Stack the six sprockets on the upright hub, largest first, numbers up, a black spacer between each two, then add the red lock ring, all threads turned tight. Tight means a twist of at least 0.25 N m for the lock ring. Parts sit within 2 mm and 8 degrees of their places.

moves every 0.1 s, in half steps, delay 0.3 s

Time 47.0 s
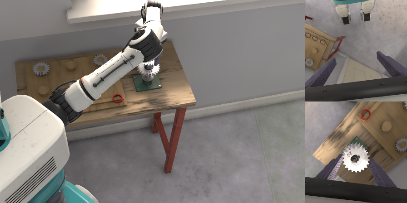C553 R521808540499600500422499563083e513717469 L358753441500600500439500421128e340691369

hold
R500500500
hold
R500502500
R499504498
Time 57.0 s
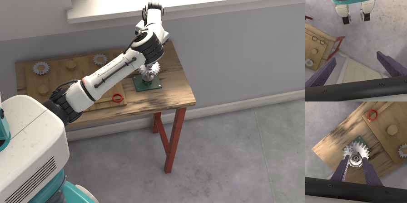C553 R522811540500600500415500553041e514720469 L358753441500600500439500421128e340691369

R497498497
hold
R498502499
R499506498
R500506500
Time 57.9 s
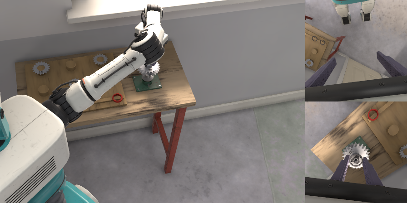C553 R521812540500600500415500553041e515720469 L358753441500600500439500421128e340691369

R500506500
hold
R500502500
hold
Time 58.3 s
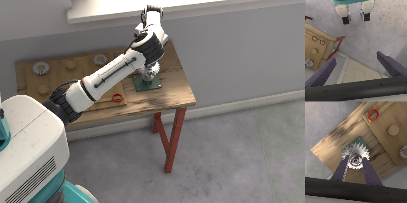C553 R521813539500600500415500553041e515720469 L358753441500600500439500421128e340691369

hold
R500514500
R500526500
R500526500
R500520500500500500510
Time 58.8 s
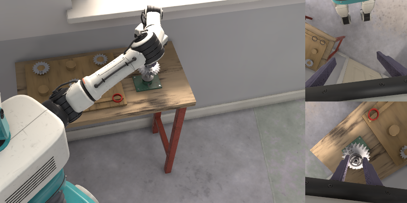C553 R521814539500600500415500553041e515720469 L358753441500600500439500421128e340691369

hold
R500502500
hold
hold
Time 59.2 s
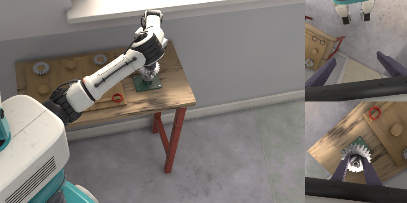C553 R521819539500600500415500553041e515722470 L358753441500600500439500421128e340691369

hold
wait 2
R500484500
R500468500
R500450500
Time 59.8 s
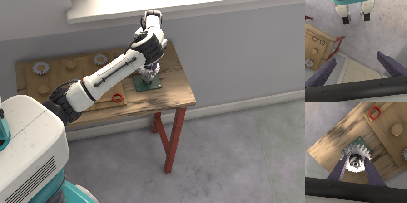C553 R521819539500600500415500553051e515722470 L358753441500600500439500421128e340691369

R496442499
R475454500
R449472503500500500540
R422488504498500501540
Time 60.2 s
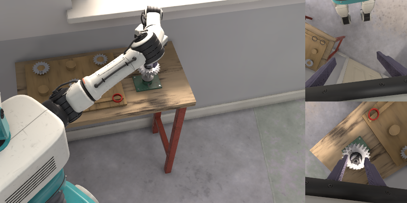C553 R521812539500600500415500553051e515720469 L358753441500600500439500421128e340691369

R404496505498502501540
R396500505501502502540
R393502504501500502533
R393502504e474492528
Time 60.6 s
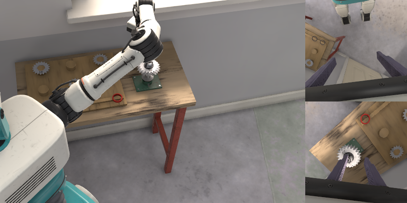C553 R508805540500600500415501553053e511715469 L358753441500600500439500421128e340691369

R394502506
R394504506501502502500
R394506506
R394506506
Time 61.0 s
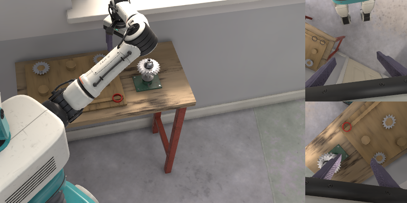C553 R487805541500600500416500554095e508713473 L358753441500600500439500421128e340691369

R393508504
R393510504
R396512505500502500500
R402512506
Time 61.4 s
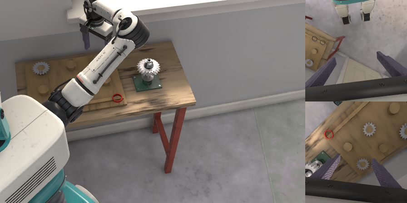C553 R461807542500600500416500555097e500717485 L358753441500600500439500421128e340691369

R406514507e449516541
R406516507e435492534
R405518507503500503500
R403526508
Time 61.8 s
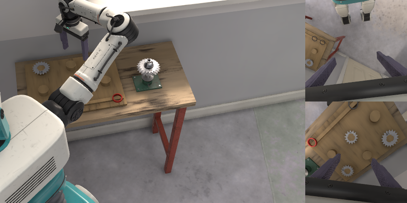C553 R441809543501600499417501556097e493723493 L358753441500600500439500421128e340691369

R402534506501500504500
R408546504
R419560505501500502500
R443560505
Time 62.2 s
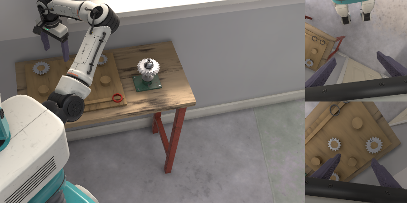C553 R421814544501600500417501556097e476721501 L358753441500600500439500421128e340690369

R469548502
R488528501
R497510503
hold
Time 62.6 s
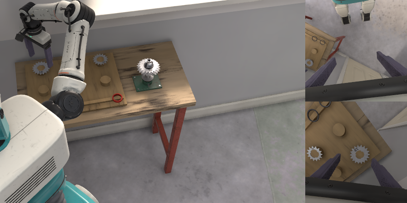C553 R404826545502600499418502557097e456724506 L358753441500600500439500421128e340690369

hold
hold
R499510504
R498524509
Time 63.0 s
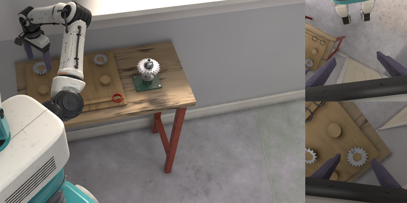C553 R403830545500600500418500557097e455725506 L358753441500600500439500421128e340690369

R498538509
R499544504
R499534502
R498518501
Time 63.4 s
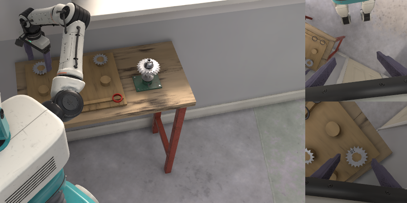C553 R403834547500600500417500556097e454727507 L358753441500600500439500421128e340690369

R500506500
R500502500
hold
R500500500500500500465
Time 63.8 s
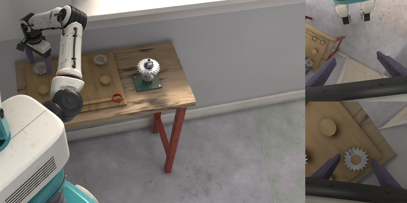C553 R402840547500600500417500556097e451731508 L358753441500600500439500421128e340690369

hold
hold
hold
hold
hold
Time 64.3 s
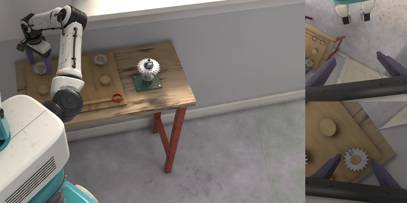C553 R402840547500600500417500556075e451731508 L358753441500600500439500421128e340690369

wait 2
R502486499
R506466500
R518442499
R534424497
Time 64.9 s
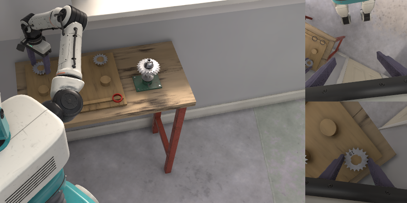C553 R403839547500600500417500556074e451730508 L358753441500600500439500421128e340690369

R557422497500498500500
R576432496500496500500
R586444495
R592454494499496496500
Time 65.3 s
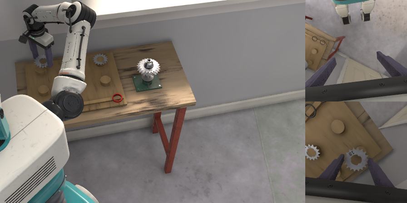C553 R408826547500600500417499556074e459725506 L358753441500600500439500421128e340690369

R592466494499496496500
R588472495499496498500e575516471
R586478495498496499500e560506469
R586482495499496496500
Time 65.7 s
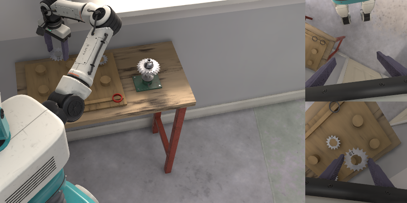C553 R429813545499600501416499553074e485724498 L358753441500600500439500421128e340691369

R589484492499496496500
R598484494499496498500
R604486495499496498500
R606488494499496498500
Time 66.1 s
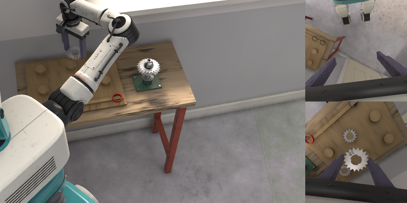C553 R445810544499600500414499551074e495725493 L358753441500600500439500421128e340691369

R604490495499496498500
R604490495499494498500
R604492495
R604496495499496498500
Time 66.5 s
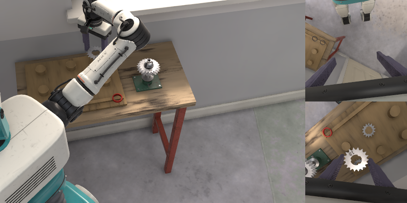C553 R470807543499600500412499548074e505716479 L358753441500600500439500421128e340691369

R604498495499496498500
R602498495499496498500
R602498495
R602500495
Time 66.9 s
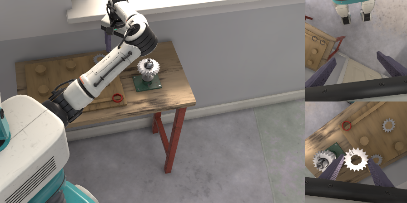C553 R491806542499600500410499545074e509715473 L358753441500600500439500421128e340691369

R594504495500498500500
R571514495
R545524496
R521528501
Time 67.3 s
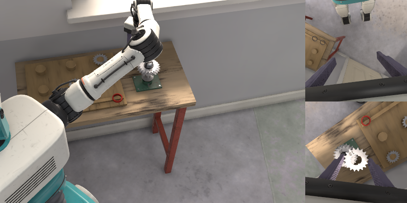C553 R513805540499600500410499543074e513716469 L358753441500600500439500421128e340690369

R504526501
R500514500
hold
hold
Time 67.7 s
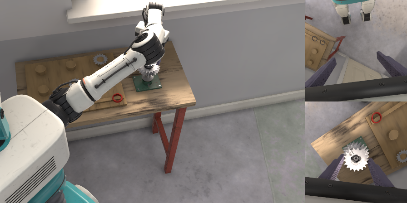C553 R522811540499600500409499542074e515720469 L358753441500600500439500421128e340690369

R500504500
R500506500
R498506501
R500504500
R500502500
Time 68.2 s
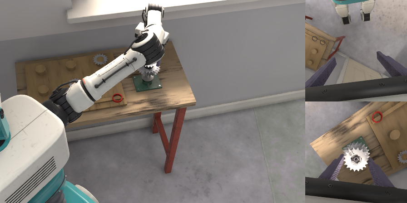C553 R522812540500600500409500542074e515721469 L358753441500600500439500421128e340690369

R499502498
R499504498
R500506500
hold
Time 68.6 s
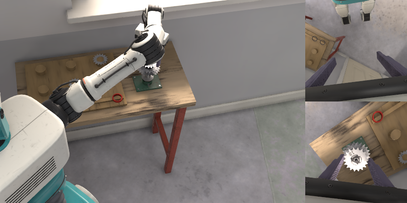C553 R522813540499600500409500542074e515721469 L358753441500600500439500421128e340690369

hold
hold
R500510500
R500522500
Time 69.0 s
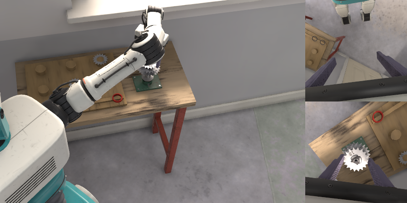C553 R522814540499600500409500542074e515721469 L358753441500600500439500421128e340690369

R500522500
R500516500500500500511
hold
R500502500
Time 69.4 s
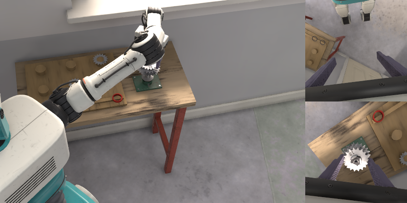C553 R521816540499600500409500542074e515722470 L358753441500600500439500421128e340690369

hold
hold
hold
hold
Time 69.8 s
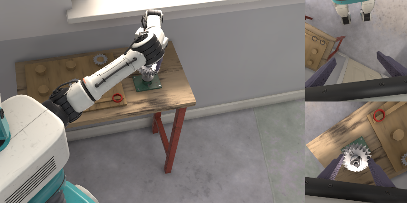C553 R522819540499600500409500542086e515723471 L358753441500600500439500421128e340690369

hold
R500484500
R500466500
R498450499
R495444497
R476456488
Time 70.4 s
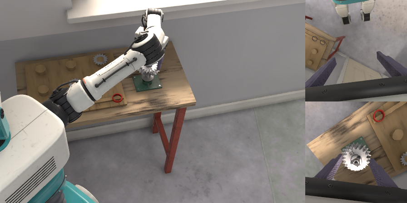C553 R522816540499600500409500542085e515722470 L358753441500600500439500421128e340690369

R450474476500502500471
R426488464
R410496458500502500500
R405500455500504500500
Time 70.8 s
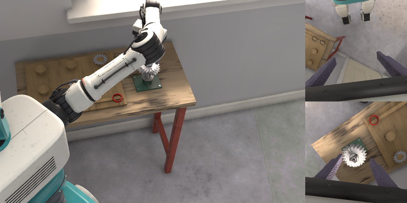C553 R516806537500600500410500543085e514715465 L358753441500600500439500421128e340690369

R405502453498506501500
R402504452499506502500
R402506452499504502500
R403506454499504502500e480474501
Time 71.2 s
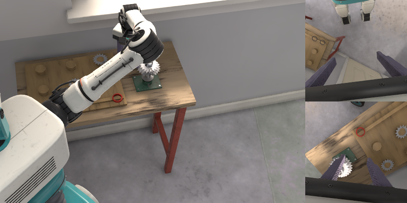C553 R498805529501600500411501545058e513709461 L358753441500600500439500421128e340690369

R403508456501506502500
R403510454501506502500
R405512453499506502500
R405516455499506502500
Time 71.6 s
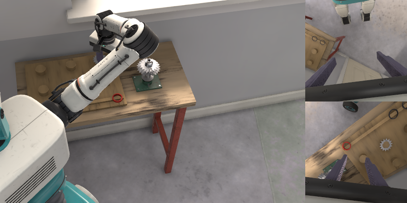C553 R476806518501600500413501549056e508703460 L358753441500600500439500421128e340690369

R403520456499506502500
R405526455499506502500
R407532457e450502559
R410542458501504502500e442510568
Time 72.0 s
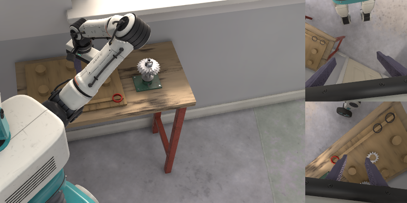C553 R455809508501600500415501553056e502700465 L358753441500600500439500421128e340690369

R415552461501506502500e437522573
R429566467e433534574
R448574477499502502500e434540570
R470562487499502502500e453536550
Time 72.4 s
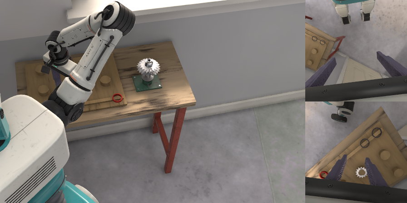C553 R435818498501600500417501556056e491700479 L358753441500600500439500421128e340690369

R487544497
R496522501
hold
hold
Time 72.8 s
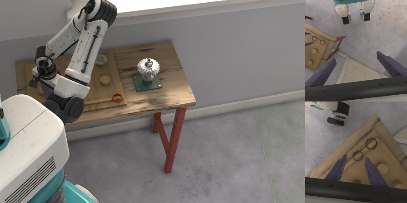C553 R426831494501600499418501557056e477708494 L358753441500600500439500421128e340690369

R498512507
R497524511
R498538509500502500500
R500546506
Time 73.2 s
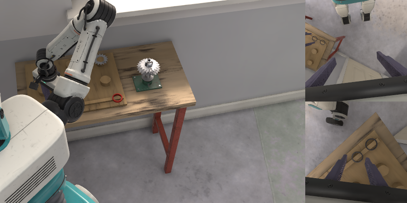C553 R425833494500600500418500557056e476710495 L358753441500600500439500421128e340690369

R501534502
R501518502
hold
R500502500
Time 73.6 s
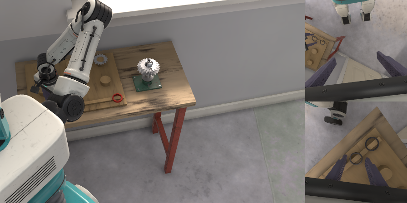C553 R425842495500600499419501558056e473716499 L358753441500600500439500421128e340690369

hold
R500500500500500500472
hold
hold
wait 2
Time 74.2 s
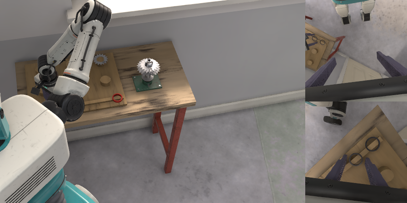C553 R425843496500600500419500558056e472717500 L358753441500600500439500421128e340690369

hold
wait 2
R500484500
R502464499
R509438504e530454465
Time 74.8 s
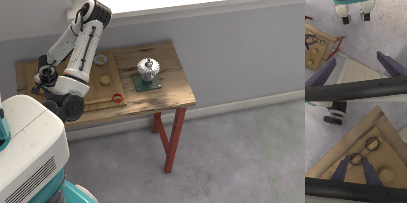C553 R425843496500600500419500558041e472717500 L358753441500600500439500421128e340690369

R522418511e546442446
R540414518500498500500e563446433
R557422526
R573434532
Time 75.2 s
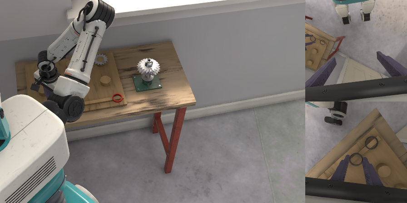C553 R426835496500600500419500558041e476712496 L358753441500600500439500421128e340690369

R582446536
R588456541499498496500
R592464541
R594472543501498498500
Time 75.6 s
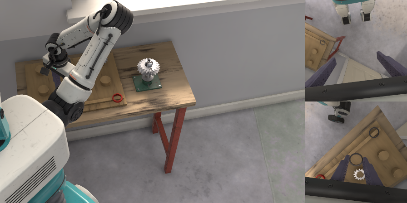C553 R437818501499600500418499557041e491702480 L358753441500600500439500421128e340690369

R597476544
R597480544499498498500
R595484545
R595490545499498498500e515510488
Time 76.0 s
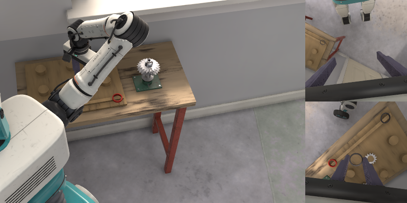C553 R460809511499600500417499556041e504701464 L358753441500600500439500421128e340690369

R597492546501498498500
R595492545501498498500
R595494545
R595498545
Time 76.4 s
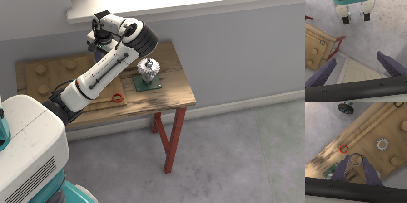C553 R478806520499600499416499555041e508703461 L358753441500600500439500421128e340690369

R595500545501498498500
R595500545
R592502541
R573512532
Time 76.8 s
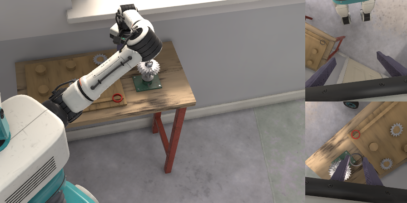C553 R499805530499600500416499554041e512708462 L358753441500600500439500421128e340690369

R548524524
R523528515
R507528504
R500518500
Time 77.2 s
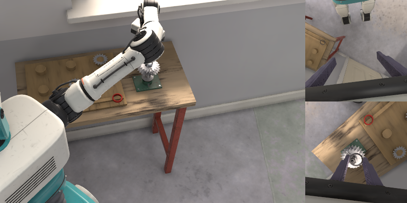C553 R519806538499600500415499553041e514716467 L358753441500600500439500421128e340690369

hold
hold
hold
R500502500
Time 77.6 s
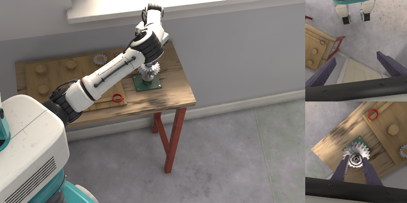C553 R522812540500600500415500553041e514719469 L358753441500600500439500421128e340690369

R500504500
R500504500
R500504500
R500504500
R499504498
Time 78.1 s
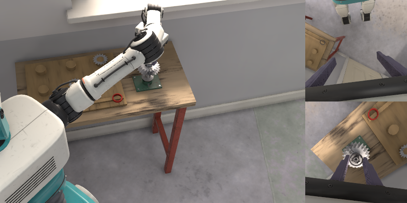C553 R522812540500600500415500553041e514719469 L358753441500600500439500421128e340690369

R499504498
R500504500
R501504502
hold
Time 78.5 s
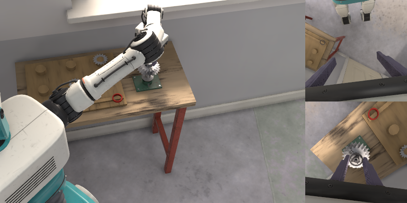C553 R521813540500600500415500553041e514719469 L358753441500600500439500421128e340690369

hold
hold
R500510500
R500520500
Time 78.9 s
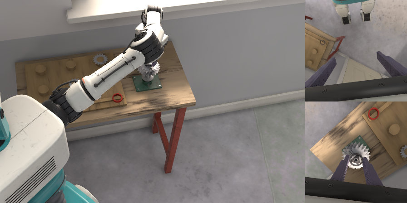C553 R522814540500600500415500553041e514720470 L358753441500600500439500421128e340690369

R500520500
R500514500500500500510
hold
R500502500
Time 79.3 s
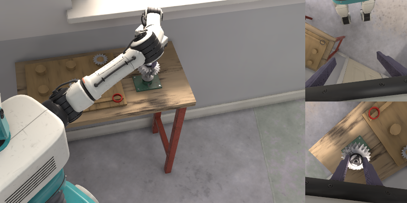C553 R522816540500600500415500553041e514721470 L358753441500600500439500421128e340690369

hold
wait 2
R500486500
R500468500
R499452502504500499500
